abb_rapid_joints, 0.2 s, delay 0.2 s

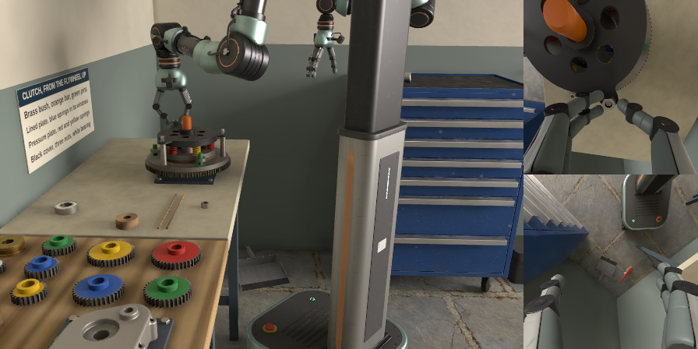R joints -23 51 132 46 -96 -58, 301 -338 227, 0 0 -100, 0 100 0, 126, tips 0 -75 146, 12 74 147, -12 74 147. L joints -8 17 111 19 -103 -127, 365 303 140, -2 -2 -100, 69 72 -3, 18, tips 0 18 145, 12 -18 146, -12 -17 146. Torso joints 917. Base. Camera -769 1173 455, 64 -70 -32, -74 -67 1
T_ROB_R: MoveAbsJ [-22.6,50.6,132.5,45.7,-96.4,-58.4], vmax, fine, tool0;
T_ROB_R: g_MoveTo 126.1;
T_ROB_R: Set_thumb [0.0,-74.9,145.6];
T_ROB_R: Set_index [11.5,73.7,146.7];
T_ROB_R: Set_middle [-11.5,73.7,146.7];
T_ROB_L: MoveAbsJ [-8.2,17.3,110.7,18.9,-102.6,-127.2], vmax, fine, tool0;
T_ROB_L: g_MoveTo 18.1;
T_ROB_L: Set_thumb [0.0,17.7,144.7];
T_ROB_L: Set_index [11.5,-17.8,146.1];
T_ROB_L: Set_middle [-11.5,-17.3,145.7];
Set_torso [917.2];
Set_base [0.0,0.0,0.0];

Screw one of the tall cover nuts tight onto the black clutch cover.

T_ROB_R: MoveAbsJ [-22.6,50.6,132.5,45.7,-96.4,-58.3], vmax, fine, tool0;
T_ROB_R: Set_index [11.5,73.6,146.8];
T_ROB_R: Set_middle [-11.5,73.6,146.8];
T_ROB_L: MoveAbsJ [-10.0,18.7,112.1,20.4,-100.6,-73.2], vmax, fine, tool0;
T_ROB_L: g_MoveTo 22.7;
T_ROB_L: Set_thumb [0.0,20.6,145.7];
T_ROB_L: Set_index [11.5,-19.9,147.1];
T_ROB_L: Set_middle [-11.5,-19.2,146.6];
Set_base [0.1,0.0,0.0];
